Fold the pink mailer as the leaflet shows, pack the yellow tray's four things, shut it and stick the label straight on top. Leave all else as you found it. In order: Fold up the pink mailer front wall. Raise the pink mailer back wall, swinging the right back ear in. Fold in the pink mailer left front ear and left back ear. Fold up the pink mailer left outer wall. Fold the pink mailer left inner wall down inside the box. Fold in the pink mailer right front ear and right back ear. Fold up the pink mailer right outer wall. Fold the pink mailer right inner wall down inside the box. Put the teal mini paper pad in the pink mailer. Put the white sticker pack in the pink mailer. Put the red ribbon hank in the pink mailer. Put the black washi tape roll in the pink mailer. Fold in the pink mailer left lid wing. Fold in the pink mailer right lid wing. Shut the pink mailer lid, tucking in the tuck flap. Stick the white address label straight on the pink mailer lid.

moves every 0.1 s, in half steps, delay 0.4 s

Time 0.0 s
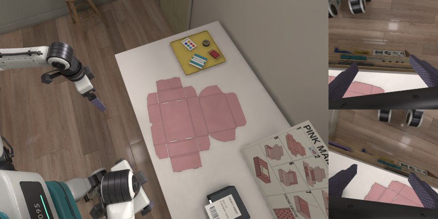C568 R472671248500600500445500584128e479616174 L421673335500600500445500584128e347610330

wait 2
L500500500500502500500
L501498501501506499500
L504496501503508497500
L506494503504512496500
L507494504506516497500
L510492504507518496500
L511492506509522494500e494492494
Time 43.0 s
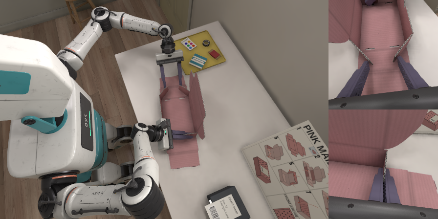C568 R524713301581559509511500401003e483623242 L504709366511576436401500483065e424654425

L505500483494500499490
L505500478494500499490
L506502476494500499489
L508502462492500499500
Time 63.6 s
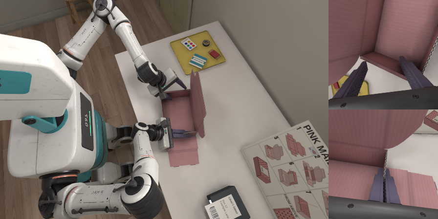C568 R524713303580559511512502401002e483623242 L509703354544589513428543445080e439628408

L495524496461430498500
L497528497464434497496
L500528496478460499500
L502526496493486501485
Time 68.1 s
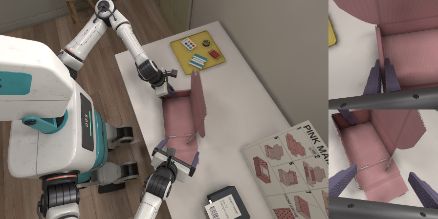C568 R511695285528576558591498458128e457622184 L506711354540591504510500400009e437635413

R537536514498488499500e535510526
R554506521500484500500
R556498522500482500467
R532498523503482499500
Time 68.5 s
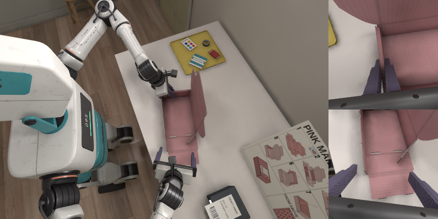C568 R507709282509579561599500485128e462640179 L506711354540591504510500400009e437635413

R490498524507482499460
R475498517506488501460
R488498508502496501470
hold
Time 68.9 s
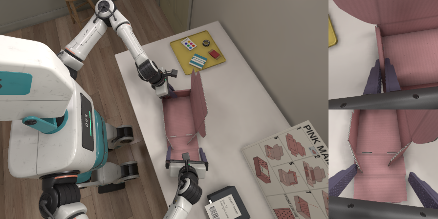C568 R517710287501578562600501498118e471642187 L506711354540591504510500401009e437635413

R502502501500500500468
R499502506503500499500
R500500515504500500500
R502500516504500500500
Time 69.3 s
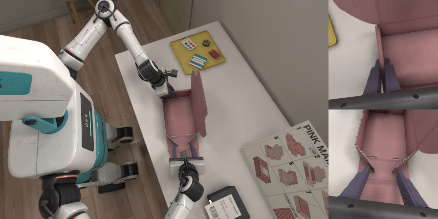C568 R513709289497577564600501504066e471643187 L506711354540591504510500401009e438635413

hold
R502500505502502501500
hold
R502502501
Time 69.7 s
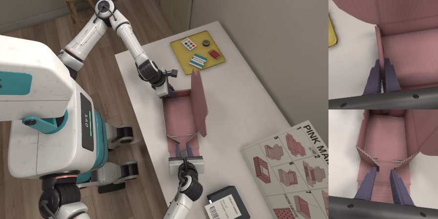C568 R513709291497575566600500504034e471644188 L506711354540591504511500401009e438635413

hold
R501502507502500501500
R499500517504500500500
R499500532506500501500
R499500548509502500500
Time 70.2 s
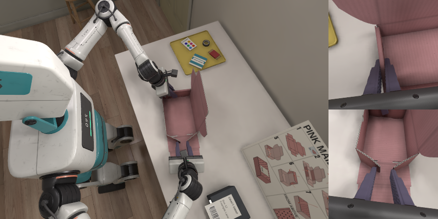C568 R513709292497575567600500504034e471644187 L506711354540591504511500401009e438635412

R499500556511502500500
R499500558511502500500e518502523
R500500559512504498500e520500528
R500500559512504498540
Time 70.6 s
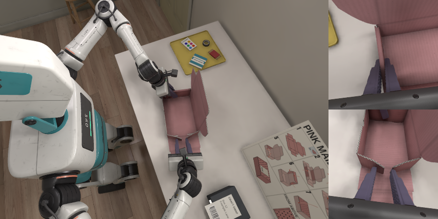C568 R512709298497572570600500504034e473645190 L507711355541591505512500401009e438635412

R497502542508502501540
R498500519504500502540
R500500504502500501540
R502502501500500500535
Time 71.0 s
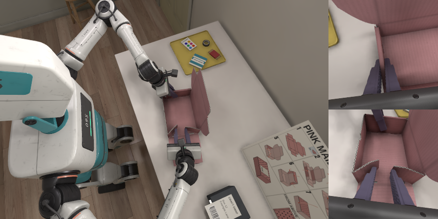C568 R511708310499566575600500502034e477646195 L507711355541591505512500401009e438635412

hold
hold
hold
R500502500
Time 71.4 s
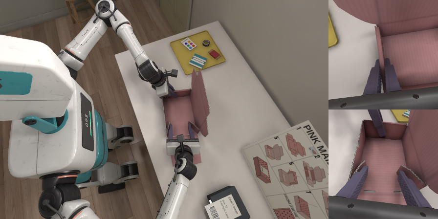C568 R511708313499564577600500502074e478646197 L507711354541591505511500401009e438635412

hold
R500502500500500500465
R502494490
R504484476
R507474449
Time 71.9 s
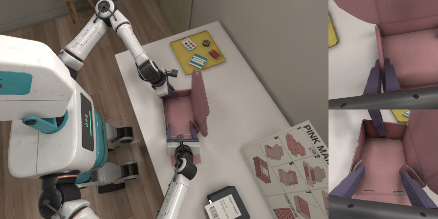C568 R511708313499564577600500502090e478646197 L507711354541591504511500401009e438635412

R509472419
R509474410499508502460
R508482416493522506460
R509496434488538508466e450472459
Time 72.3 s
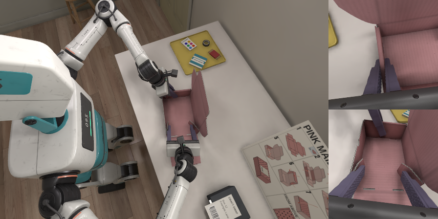C568 R511706309499564576600500502080e475646192 L507711354541591504510500401009e438635412

R509504449484552511500e459460473
R507506459484558513500e469454486
R506508461483562514500
R505510459483564514500e491464507
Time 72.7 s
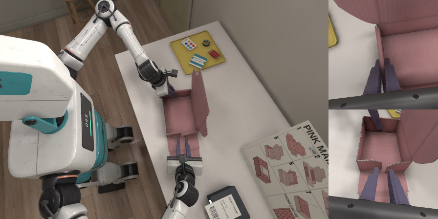C568 R513701290507567574599502489005e463644180 L507711354541591504510500401009e438635413

R506510457481566514500e505486509
R505510454480570515500e519484521
R505508454480572515500
R503508453479572513500
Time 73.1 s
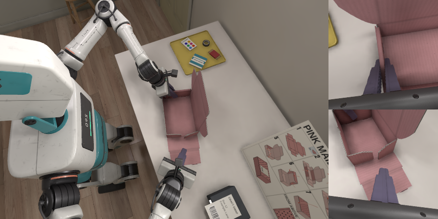C568 R514702280529577557585507447000e458635178 L507711354541591504510500401009e438635413

R501508452479572513500
R499506456481568514500e533454565
R500504474490542509500e518468543
R500504491497514503500e505488518
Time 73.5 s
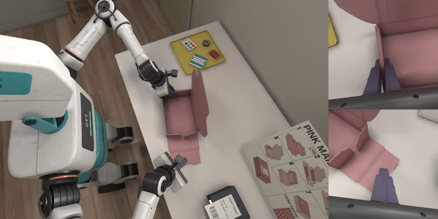C568 R515704271542586530552504415000e461631182 L507711354541591504510500401009e438635413

R500502500499502502500e502500501
Re502502501
hold
hold
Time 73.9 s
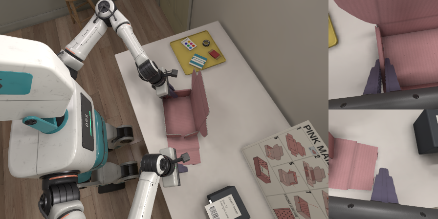C568 R515705263541591499509495401000e467622194 L507711354541591504510500401009e438635413

hold
R500502500
R500500500
R500500500
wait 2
R505520502
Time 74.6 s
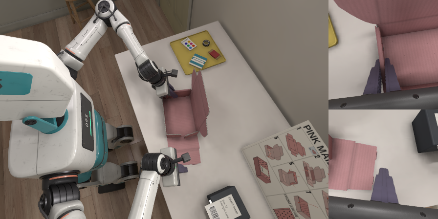C568 R514705263541591499509495401000e468623194 L507711354541591504510500401009e438635413

R510540502500498500500
R512548503
R511544505500498500500e520536500
R507530503500498500500
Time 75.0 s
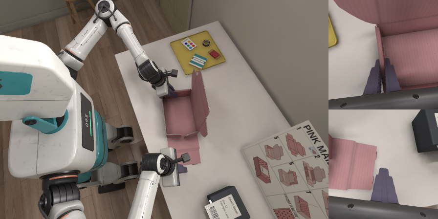C568 R515706263541591499509495401000e468623194 L507711354541591504510500401009e438635413

R503514503
R502506510
R500506515
R500506520
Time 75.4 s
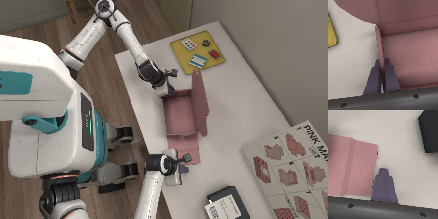C568 R516715263541591499510495401000e471628195 L507711354541591504510500401009e438635413

R499506522
R499506523
R499506522
R501504518
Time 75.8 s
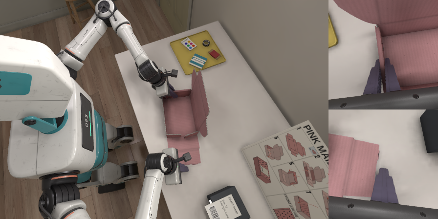C568 R516715264541591499510494401000e473629196 L507711354541591504510500401009e438635412

R499500517506498502500
R500484515513498501500
R500466515519498502500
R499458522529498504500
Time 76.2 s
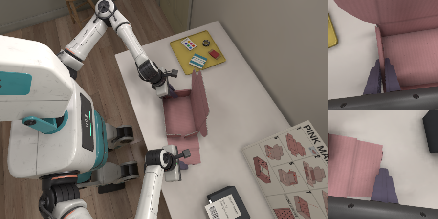C568 R516715267541591498510493401000e474628199 L507711354541591505511500401009e438635412

R497460531535498504500
R496474544531498503500
R496492555523500501500e502502501
R495524557502498501500e530488541
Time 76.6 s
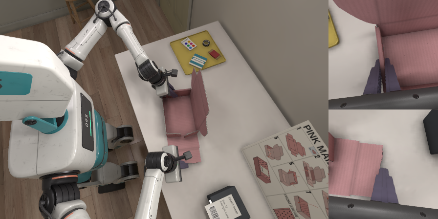C568 R516711268540592505510501401000e472629196 L506711355541591505511501401009e437635413

R497548542481498498500e550482581
R496550529475500498500e548482589
R494556519474500500500
R498548514482500501500
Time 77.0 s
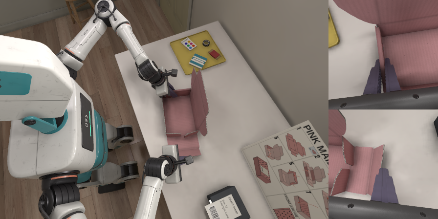C568 R515707277539590520510517402000e471630193 L506711355541591505511501401009e437635413

R498548514
R497550516
R496546520
R496536518505498504500
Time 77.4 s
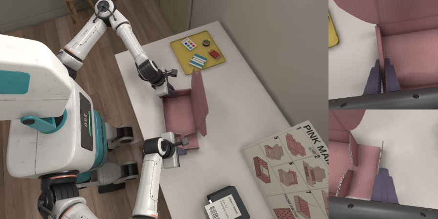C568 R515710282542591506511502401000e478625208 L506711355541591505511501401009e438635412

R497524516515496506500
R497510516525496507500
R498498521533496505500
R499480522533498504500
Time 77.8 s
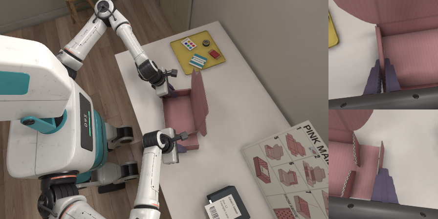C568 R515710284542591504509500400000e479625211 L506711355541591505511501401009e438635413

R497472527533498504500
R498474530533498504500
R500476524533500504530e479522458
R501482503529500504500e470520450
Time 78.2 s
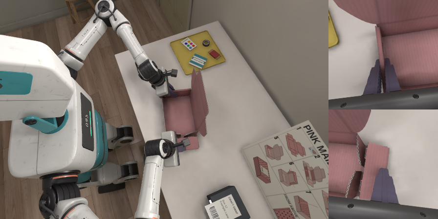C568 R514709287539590520510517402000e477628204 L506711355541591505510501401009e437635413

R504486482521500503540
R504486482515500500538
R502486490511500500500
R502492496
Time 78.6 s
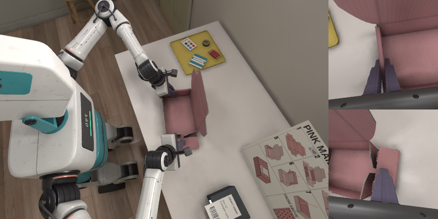C568 R514703291536583543509542410008e471634191 L506711355541591505510501401009e437635413

hold
hold
hold
R502502501502500501540
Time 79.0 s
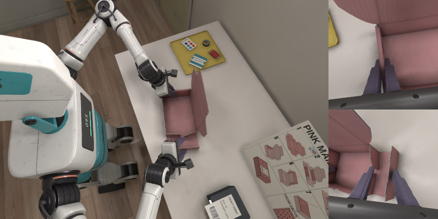C568 R514700289536579550509550414046e466637184 L506711355541591505510501401009e437635413

R502502501502500501540
R502502501500500500540
R502502501500500500540
R502502501500500500540
R501502498499500502519
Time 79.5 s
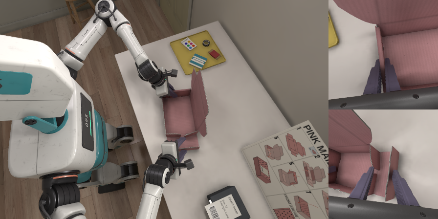C568 R514700289536579550509550414046e466637184 L506711355541591505510501401009e437635413

hold
hold
R502510512490500498500
R498524530473500497500
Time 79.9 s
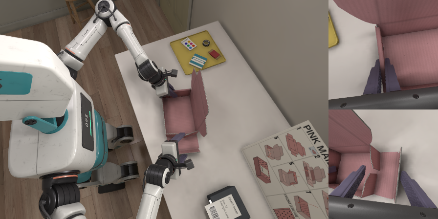C568 R514700289536579550509550414095e466637184 L506711355541591505510501401009e437635413

R496538535462500497500
R498548525460500496500
R499552513462500497500
R500548509467500496500e531480590
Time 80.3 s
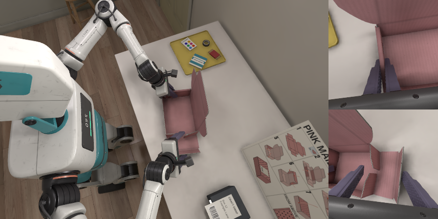C568 R513703291536583542509542410095e471634191 L506711355541591505510501401009e437635413

R501534507477500497500
R502516505489500500500
R501508507
R500506515
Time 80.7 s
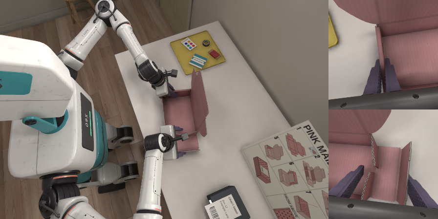C568 R513713295539591517510514401095e481628213 L506711355541591505510501401009e437635413

R499506522
R498504525
R497496527508498501500
R497480527514496502500
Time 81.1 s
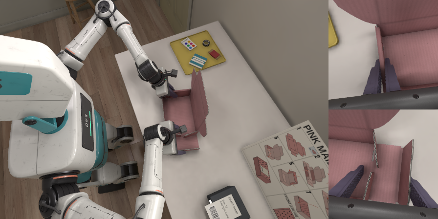C568 R513714296540591510510507401096e482626218 L506711355541591505510501401009e437636413

R498464525521496502500
R498458530527498503500
R496458533533498504500
R496456540538496503500
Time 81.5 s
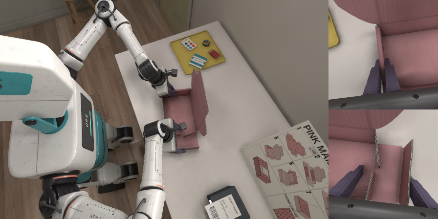C568 R513713297539591510509507401097e482626220 L506711356541591505510501401009e437636413

R497466538534496502500
R499486522521498502500
hold
hold
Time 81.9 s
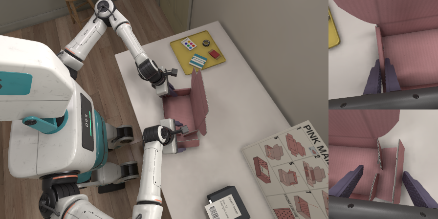C568 R513705300538590523509521403096e480626213 L506711356541591505511501401009e437636413

hold
R500484515517500501500e493504477
R498470525532502501500e487514459
R499468523536500503500e484524452
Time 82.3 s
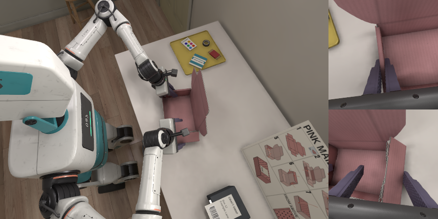C568 R512702303537587533510531406095e479628208 L506711355541591505510501401009e437636413

R499476517533500504488e484530452
R501482513531500503500e486532457
R500490511527500503475e488532462
R500500504e493518477
